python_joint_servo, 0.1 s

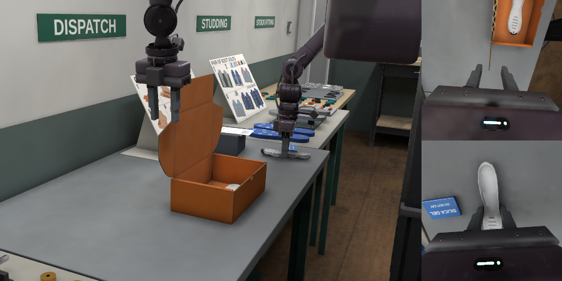R joints 65 75 -117 90 -39 -6 93, 326 -459 16, 0 0 -100, -17 98 0, 36. L joints 96 46 -105 108 -73 3 61, 450 163 247, 0 -11 -99, -100 0 0, 40. Torso joints 891. Base. Camera -47 1068 477, 38 -89 -27, -92 -40 4
right.servo_j([1.137, 1.316, -2.043, 1.573, -0.675, -0.111, 1.628])
right.gripper.move(0.036)
left.servo_j([1.674, 0.808, -1.839, 1.891, -1.269, 0.058, 1.072])
left.gripper.move(0.040)
torso.move(0.891)
base.move(0.000, 0.000, 0.000)

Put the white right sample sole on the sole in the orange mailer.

right.servo_j([1.219, 1.414, -1.991, 1.720, -0.809, -0.160, 1.584])
right.gripper.move(0.032)
left.servo_j([1.674, 0.811, -1.839, 1.893, -1.269, 0.058, 1.072])
